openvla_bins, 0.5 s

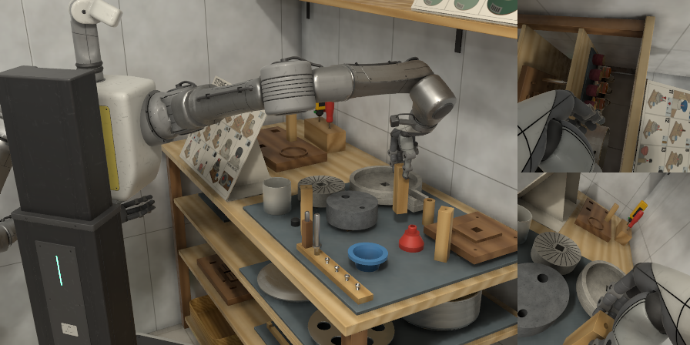R 349 -7 1478, 3 93 37, -18 -36 92, 23, tips 15 29 134, 26 68 135, 7 68 135, -11 44 63. L -378 78 1898, 85 -45 -29, -41 -19 -89, 104, tips 9 10 133, 25 -112 135, 6 -113 135, -11 -113 131. Base. Camera 1520, -3 -93 -37

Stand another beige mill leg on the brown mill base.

95 72 196 127 101 116 19 128 128 128 128 128 128 128 128 128 128 130 127 128 128 128 128 128 128 255 128 128 128 128 128 128 128 128 128 128 128 128 128 128 128
